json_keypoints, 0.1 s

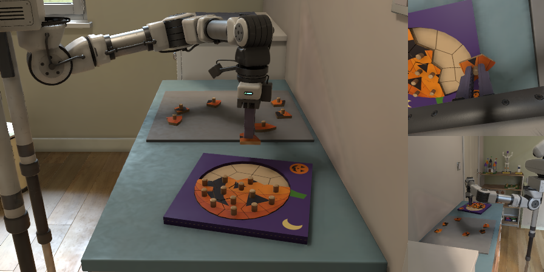R 673 -331 866, -1 0 -100, 45 89 0, 10. Base. Camera 342 -1174 1229, 24 89 -38, 96 -26 -1
{"arm": {"points": [674.9, -331.0, 986.3, 666.5, -344.1, 866.4, 680.1, -317.3, 866.3]}, "base": [0.0, 0.0, 0.000]}

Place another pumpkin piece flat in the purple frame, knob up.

{"arm": {"points": [685.7, -382.8, 982.3, 679.7, -391.1, 862.4, 690.6, -374.3, 862.3]}, "base": [-0.2, 0.1, 0.000]}
